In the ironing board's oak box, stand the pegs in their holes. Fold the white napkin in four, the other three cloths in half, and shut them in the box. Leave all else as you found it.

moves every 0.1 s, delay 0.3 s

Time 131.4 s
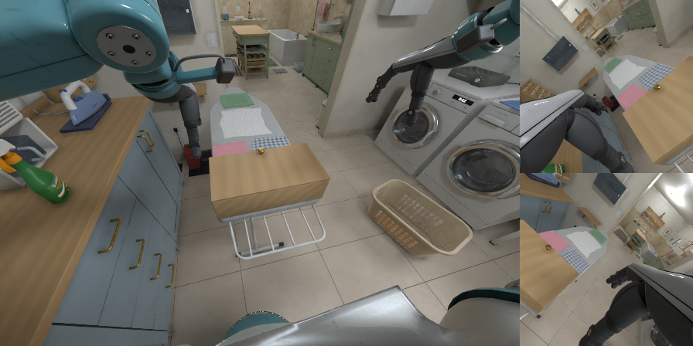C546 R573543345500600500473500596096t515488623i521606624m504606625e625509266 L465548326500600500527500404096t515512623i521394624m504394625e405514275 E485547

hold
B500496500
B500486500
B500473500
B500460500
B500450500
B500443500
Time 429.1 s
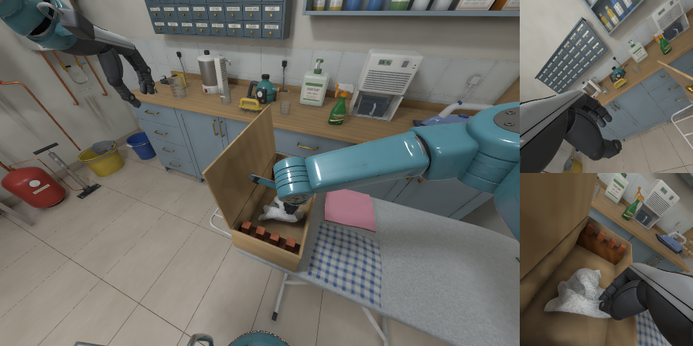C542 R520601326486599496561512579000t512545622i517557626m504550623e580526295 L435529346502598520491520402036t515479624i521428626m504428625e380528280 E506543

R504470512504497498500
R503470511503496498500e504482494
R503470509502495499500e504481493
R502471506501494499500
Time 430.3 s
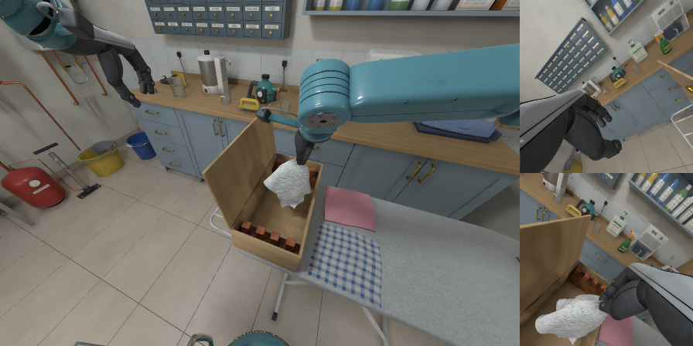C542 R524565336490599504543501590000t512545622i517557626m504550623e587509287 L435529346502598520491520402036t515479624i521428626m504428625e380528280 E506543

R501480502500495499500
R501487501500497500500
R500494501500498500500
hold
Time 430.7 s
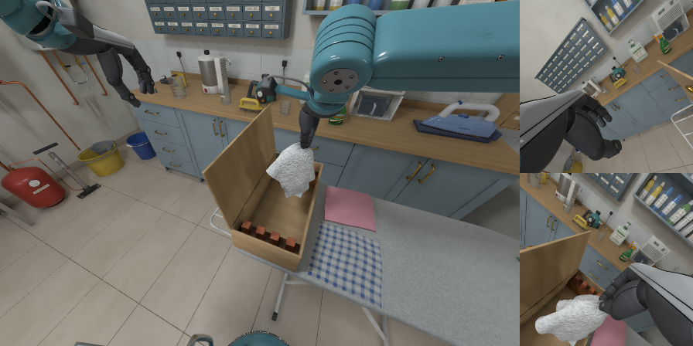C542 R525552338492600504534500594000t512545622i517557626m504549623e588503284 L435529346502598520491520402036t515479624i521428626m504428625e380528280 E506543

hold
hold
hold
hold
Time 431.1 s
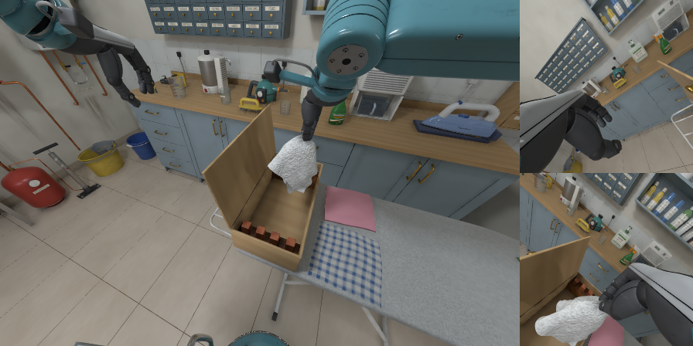C542 R525549338492600503531500595000t512545622i517557626m504549623e589503283 L435529346502598520491520402036t515479624i521428626m504428625e380528280 E506543

hold
hold
hold
hold
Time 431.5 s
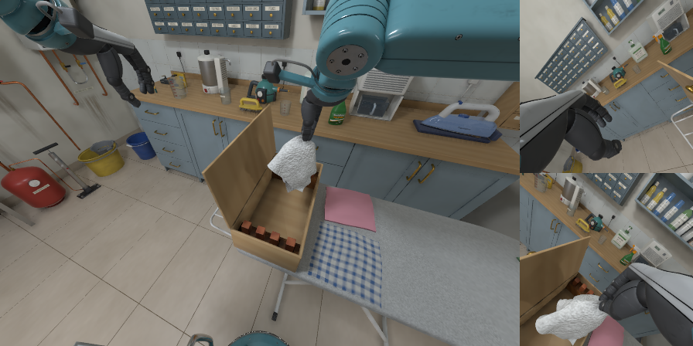C542 R525549338492600503531500595000t512545622i517557626m504549623e589503283 L435529346502598520491520402036t515479624i521428626m504428625e380528280 E506543

hold
hold
hold
hold
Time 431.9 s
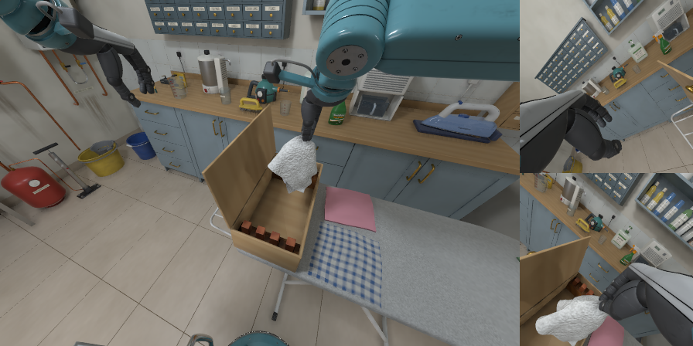C542 R525549338492600503531500595000t512545622i517557626m504549623e589503283 L435529346502598520491520402036t515479624i521428626m504428625e380528280 E506543

hold
hold
hold
B499498499
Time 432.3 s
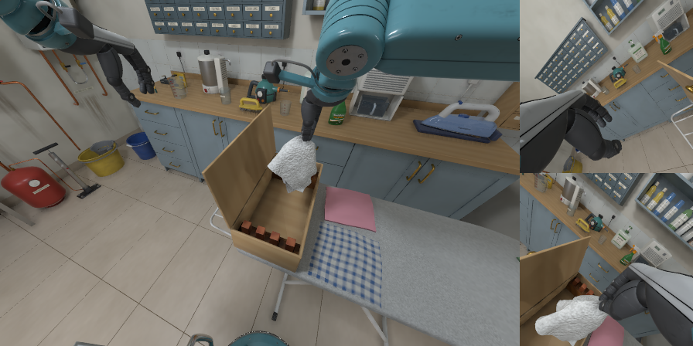C542 R525549338492600503531500595000t512545622i517557626m504549623e589503283 L435529346502598520491520402036t515479624i521428626m504428625e380528280 E506543

B495491494
R501500499 B489480486
B483469478
B478459471
B474452466
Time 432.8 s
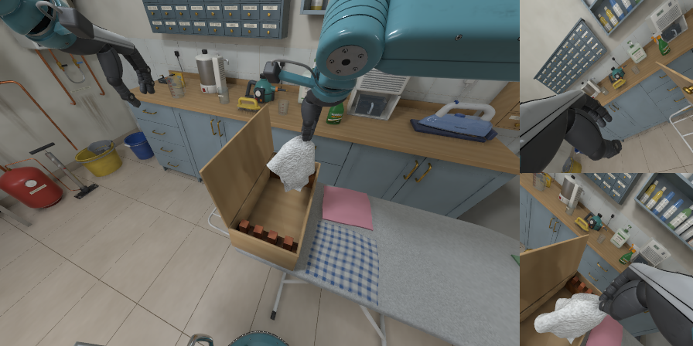C543 R525549338492600503531500595000t512545622i517557626m504549623e588503284 L435529346503598520492520402036t515479624i521428626m504428625e380528280 E506543

B471448464
B470447463
B471448463
B473452465
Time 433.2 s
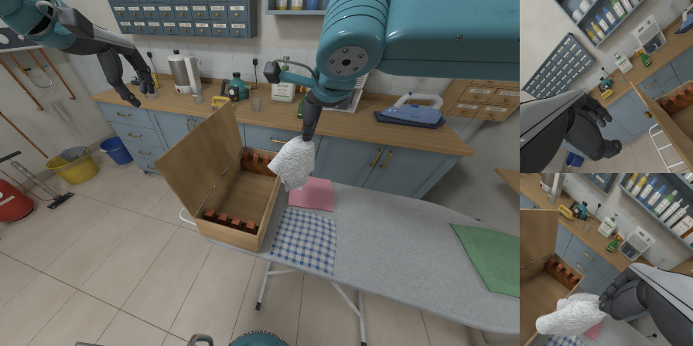C543 R525549338492600503531500595000t512545622i517557626m504549623e585503286 L435529346502598520491520402036t515479624i521428626m504428625e377528280 E506543

B477459470
B482467477
B488477484
B494489492
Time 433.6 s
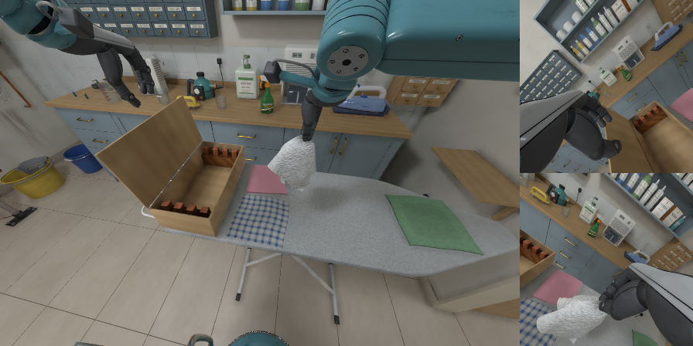C542 R525549338491600503531500595000t512545622i517557626m504549623e588503283 L435529346502598520491520402036t515479624i521428626m504428625e380528280 E506543

hold
hold
hold
hold
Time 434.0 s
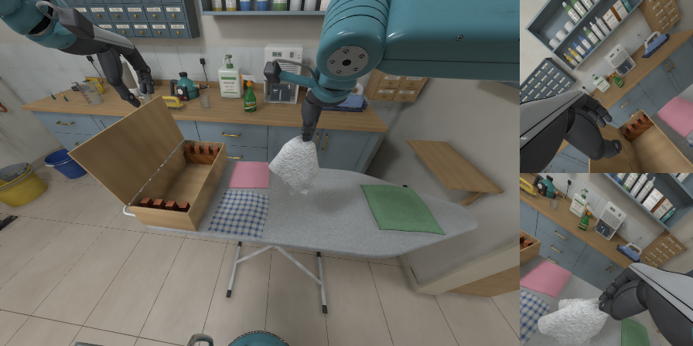C542 R525549338492600503531500595000t512545622i517557626m504549623e588503283 L435529346502598520492520402036t515479624i521428626m504428625e380528280 E506543

hold
hold
hold
hold
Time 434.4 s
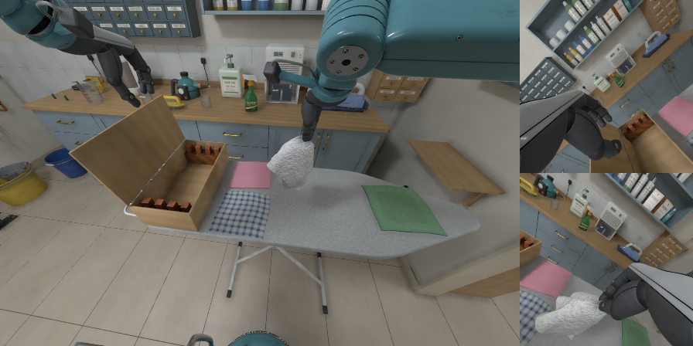C542 R525549338492600503531500595000t512545622i517557626m504549623e589503283 L435529346502598520491520402036t515479624i521428626m504428625e380528280 E506543

hold
hold
hold
hold
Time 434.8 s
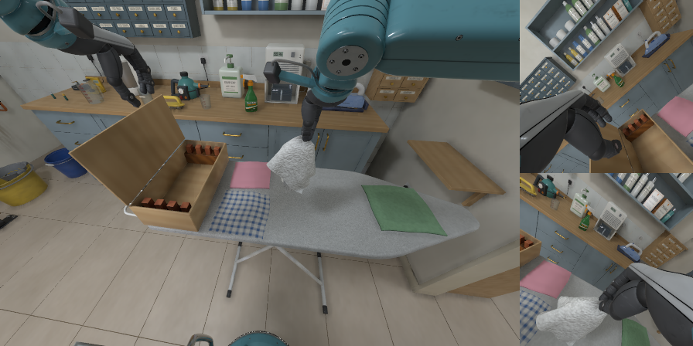C542 R525549338492600503531500595000t512545622i517557626m504549623e589503283 L435529346502598520491520402036t515479624i521428626m504428625e380528280 E506543

hold
hold
hold
R501501503500499500500
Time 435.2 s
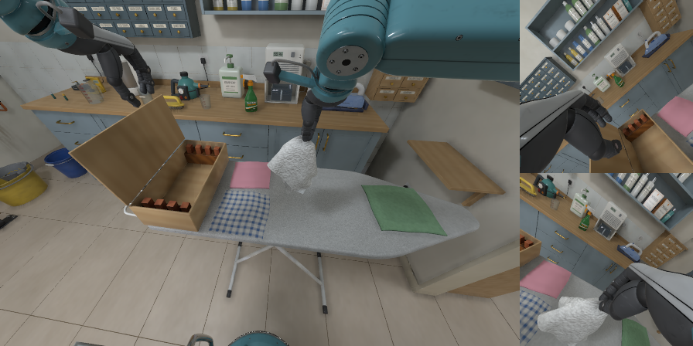C542 R525549338492600503531500595000t512545622i517557626m504549623e589503283 L435529346502598520491520402036t515479624i521428626m504428625e380528280 E506543

R503503507501498499500
R506507514501497498500
R508509519501496498500
R509510522502495497500
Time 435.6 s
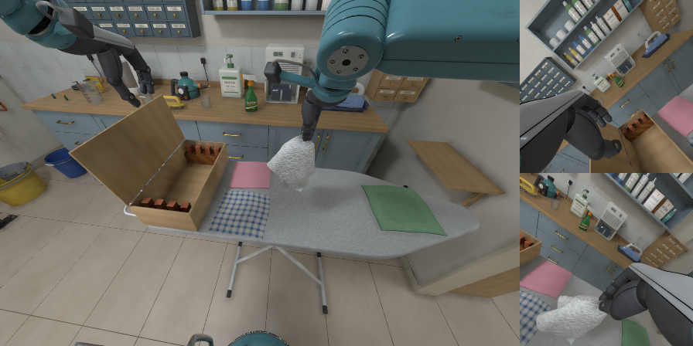C542 R525550339492600503530499595000t512545622i517557626m504549623e589503283 L435529346502598520491520402036t515479624i521428626m504428625e380528280 E506543

R510510523502495497500
R510510523502495497500
R510510523502495497500
R510511523502495497500
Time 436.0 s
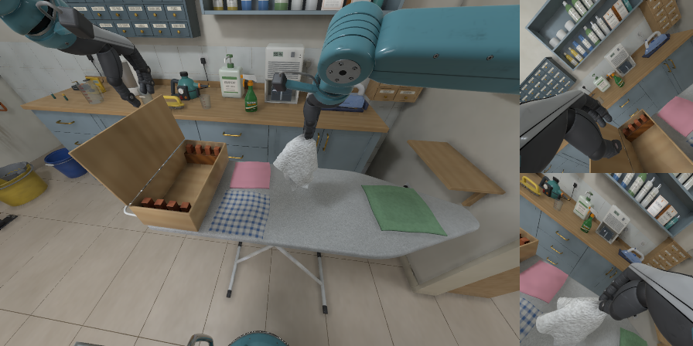C542 R529554348496600505523496597000t512545622i517557626m504549623e590507285 L435529346502598520491520402036t515479624i521428626m504428625e380528280 E506543

R509511523503495498500e500507503
R508512521503495498500
R508513520503496498500
R507515518502496499500
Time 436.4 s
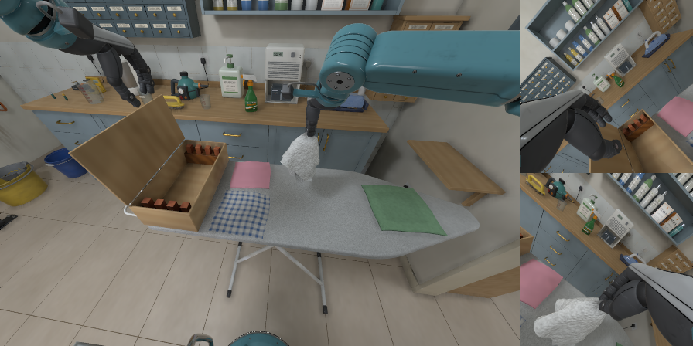C542 R533558357499600507517493598000t512545622i517557626m504549623e590511287 L435529346502598520491520402036t515479624i521428626m504428625e380528280 E506543

R506515517502496500500
R506516516503496500500
R506516516503497500500
R505516516503497500500
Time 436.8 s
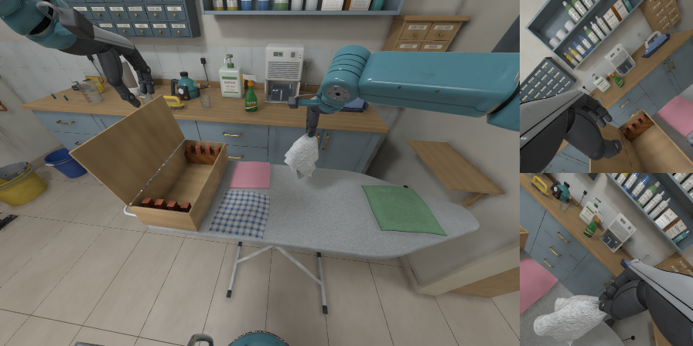C542 R536565366501599511510489599000t512545622i517557626m504549623e590516288 L435529346502598520491520402036t515479624i521428626m504428625e380528280 E506543

R505516516503496500500
R505516514503496500500
R506517511502497500500
R506517506502498500500e502508501
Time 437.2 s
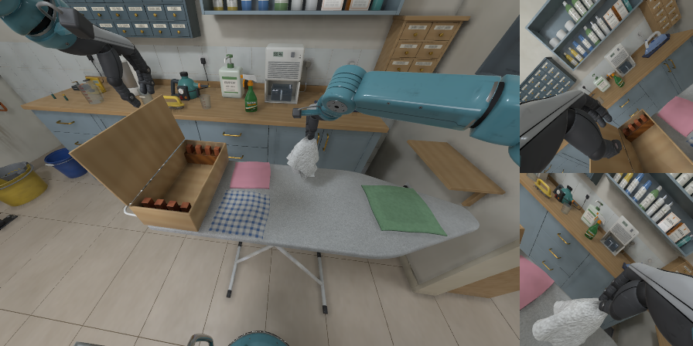C542 R539572373500599515505485599000t512545622i517557626m504549623e590521290 L435529346502598520491520402036t515479624i521428626m504428625e380528280 E506543

R505518500e504505499
R505517494
R505518490
R505519488
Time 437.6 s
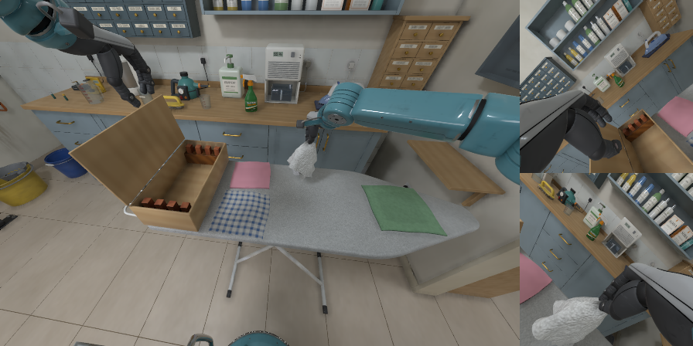C542 R541579376500599517501483599000t512545622i517557626m504549623e591525290 L435529346502598520491520402036t515479624i521428626m504428625e380528280 E506543

R505518488
R506516487
R506515486499500500500
R507514486498500500500
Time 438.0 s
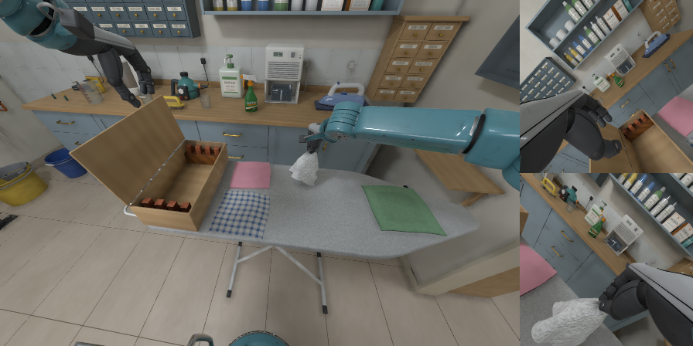C542 R543587372500598517501483598000t512545622i517557626m504549623e595529289 L435529346502598520491520402036t515479624i521428626m504428625e380528280 E506543

R507513486497500500500
R506513485
R506513485498500500500
R506514485498499500500e508502495
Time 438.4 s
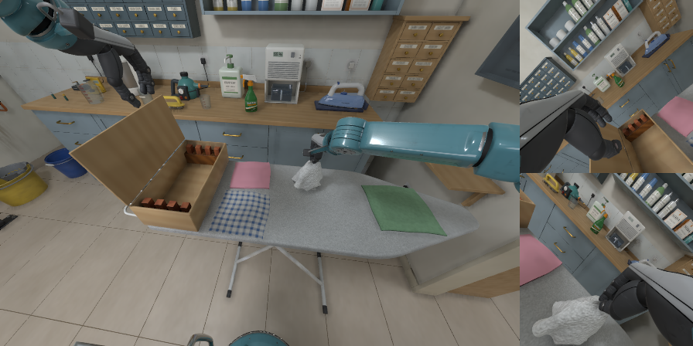C542 R546592366500599516501484599000t512545622i517557626m504549623e598531287 L435529346502598520491520402036t515479624i521428626m504428625e380528280 E506543

R507513486498500500500
R507513486498500500500
R507513485498500500500
R506513485498500500500
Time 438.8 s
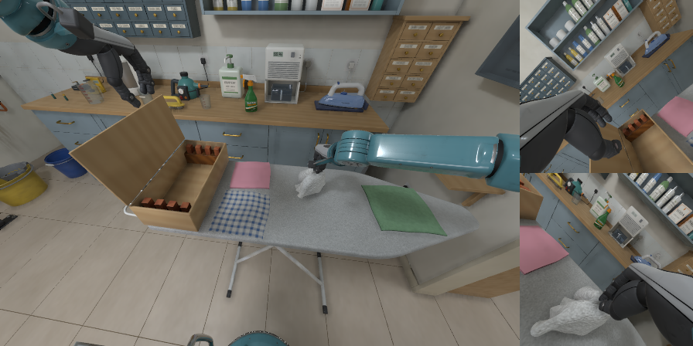C542 R549598359500599513501487599000t512545622i517557626m504549623e603532284 L435529346502598520491520402036t515479624i521428626m504428625e380528280 E506543

R506513485498500500500
R507514483497500500500
R509515482497500500500
R509515480497500500500
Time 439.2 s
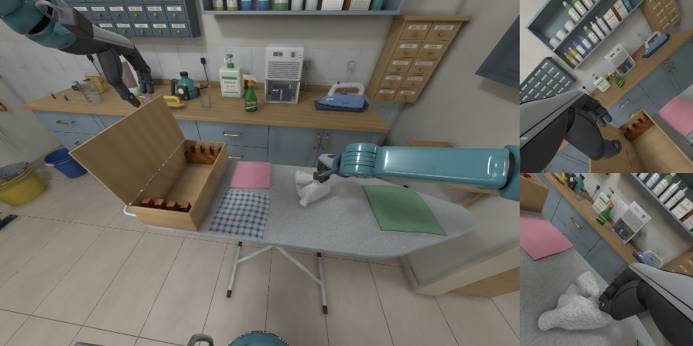C542 R551604353500600510501490599000t512545622i517557626m504549623e607535281 L435529346502598520491520402036t515479624i521428626m504428625e380528280 E506543

R509515479496500500500e510502491
R509515478496500500500
R509514479496500500500
R509513481497500500500
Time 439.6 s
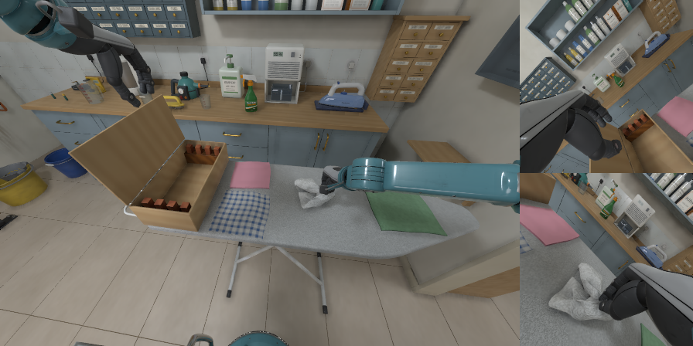C542 R555610344500600505501495600000t512545622i517557626m504549623e611537277 L435529346502598520491520402036t515479624i521428626m504428625e380528280 E506543

R507511485498500500500
R505509488498500500500
R504508490
R504506492
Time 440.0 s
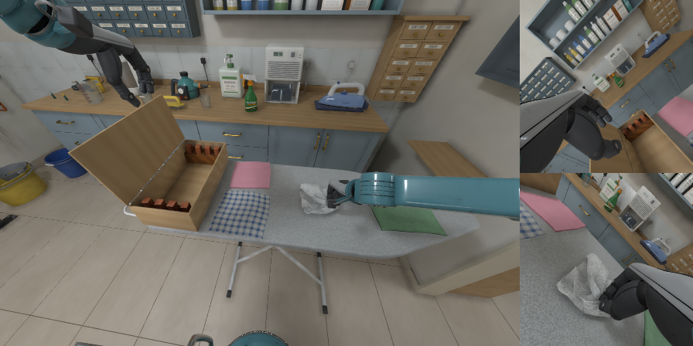C542 R559615336500600501501499600000t512545622i517557626m504549623e615539273 L435529346502598520491520402036t515479624i521428626m504428625e380528280 E506543

R503506493
R502505494
R502503496
hold
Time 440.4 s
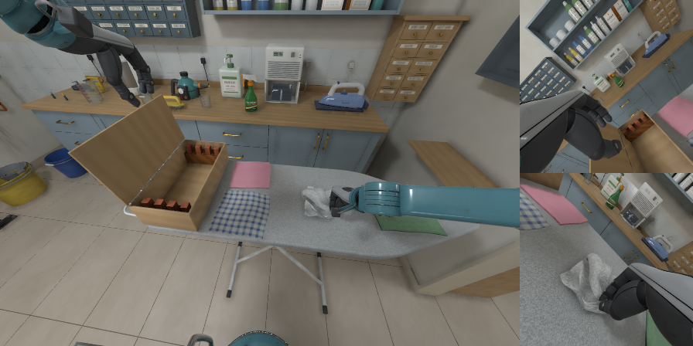C542 R560618333500600500501500600000t512545622i517557626m504549623e617540272 L435529346502598520491520402036t515479624i521428626m504428625e380528280 E506543

hold
R500501500
hold
Rt506520491
Rt505511495i503487495m500502500
Rt504493500i502502498m500511501
Rt503481502i502511499m500516502
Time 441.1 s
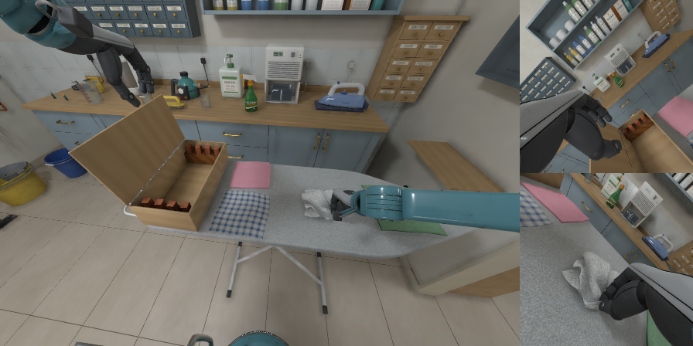C542 R561619331500600500501500600000t512545622i517557626m504550623e618541271 L435529346502598520491520402036t515479624i521428626m504428625e380528280 E506543

Rt502478502i501514500m500515502
Rt501481502i501512500m500516502
Rt500493500i501508500m500512501
Rt500499500m500509501
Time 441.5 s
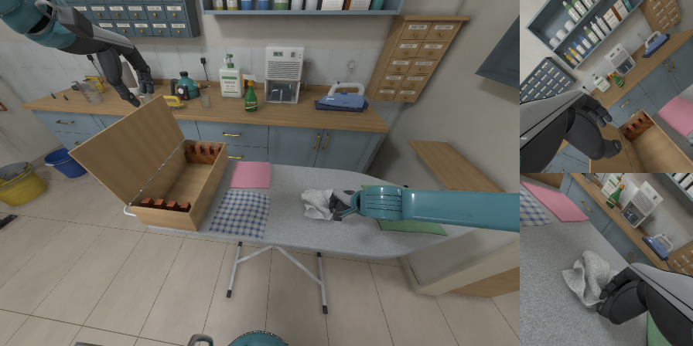C542 R561619331500600500501500600019t515530624i521566625m504563624e618541270 L435529346502598520491520402036t515479624i521428626m504428625e380528280 E506543

Ri500501500
Ri500497500
Ri500496500m500496500
Rm500495500
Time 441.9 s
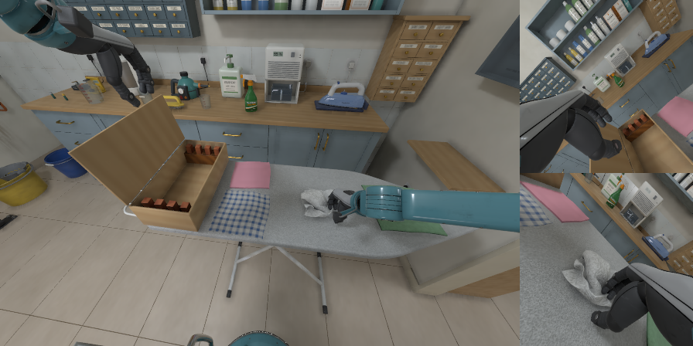C542 R561619331500600500501500600036t515523624i522574625m504574625e618541271 L435529346502598520491520402036t515479624i521428626m504428625e380528280 E506543

Rm500495500
hold
hold
R500498500
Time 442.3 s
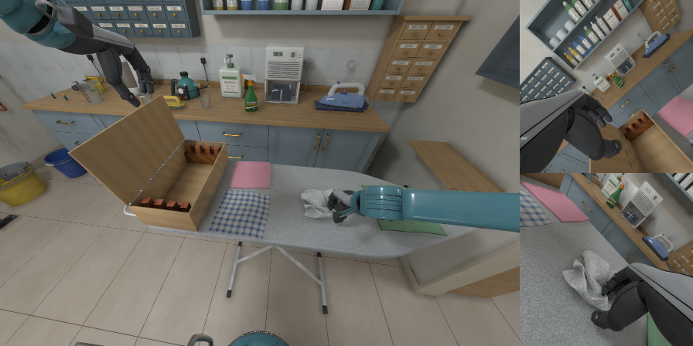C542 R561619331500600500501500600031t515524624i522570625m504571625e618541271 L435529346502598520491520402036t515479624i521428626m504428625e380528280 E506543

R500495500t500498500i500502500m500502500
R500491499
R501488498t500497500i500503500m500503500e502490498
R501486499500499500500t500497500i500503500m500503500
R501485500500498500500t500497500m500503500
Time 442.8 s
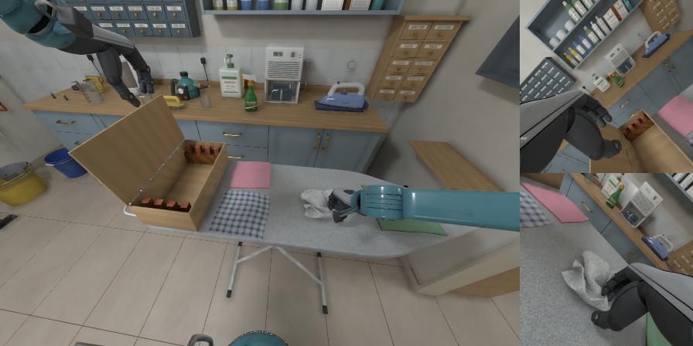C542 R561617331500600500501500600033t515523624i522571625m504571626e618540270 L435529346502598520491520402036t515479624i521428626m504428625e380528280 E506543

R500485502500495500500t500497500i499503500m500503500
R500485505500491500500
R499485507500488500500t500496500i500504500m500503500
R499485508500486500500t500497500i500502500
